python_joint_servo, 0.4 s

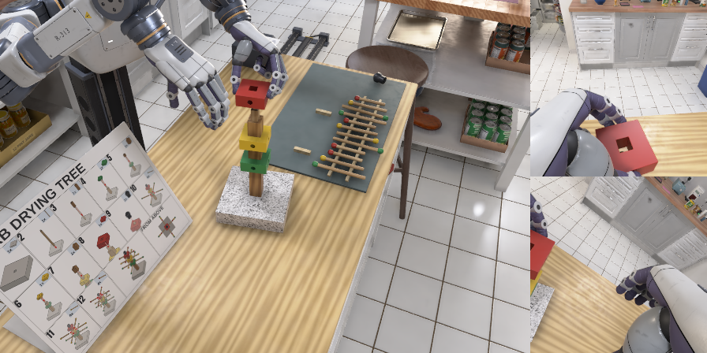R joints 101 33 -63 67 76 -89 14, 680 -207 381, -1 0 -100, 95 32 -1, 80, tips 15 -1 124, 21 95 125, 4 94 125, -12 95 122, -28 94 107. L joints 104 16 -84 85 57 -77 116, 672 -50 338, 32 -52 -79, -86 -52 -1, 54, tips 15 -9 125, 24 -78 126, 6 -78 125, -11 -42 56, -22 -42 51. Torso joints 694. Base. Camera 1229 -622 882, -48 52 -70, 73 68 1
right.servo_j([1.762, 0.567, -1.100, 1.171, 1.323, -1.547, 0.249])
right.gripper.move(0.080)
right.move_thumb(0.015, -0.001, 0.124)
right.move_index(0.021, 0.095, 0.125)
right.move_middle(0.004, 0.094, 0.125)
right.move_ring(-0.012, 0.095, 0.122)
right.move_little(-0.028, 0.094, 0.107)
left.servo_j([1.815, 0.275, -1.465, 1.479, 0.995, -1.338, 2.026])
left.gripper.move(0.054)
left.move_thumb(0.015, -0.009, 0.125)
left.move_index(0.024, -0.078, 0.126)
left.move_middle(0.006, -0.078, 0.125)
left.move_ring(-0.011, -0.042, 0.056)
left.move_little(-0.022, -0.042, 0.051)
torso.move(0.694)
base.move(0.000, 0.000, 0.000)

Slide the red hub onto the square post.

right.gripper.move(0.081)
right.move_thumb(0.016, -0.001, 0.124)
right.move_ring(-0.012, 0.094, 0.122)
right.move_little(-0.028, 0.095, 0.107)
left.servo_j([1.810, 0.270, -1.471, 1.480, 0.978, -1.341, 2.042])
left.gripper.move(0.040)
left.move_thumb(0.016, -0.023, 0.124)
left.move_index(0.023, -0.070, 0.125)
left.move_middle(0.006, -0.070, 0.123)
left.move_ring(-0.010, -0.042, 0.056)
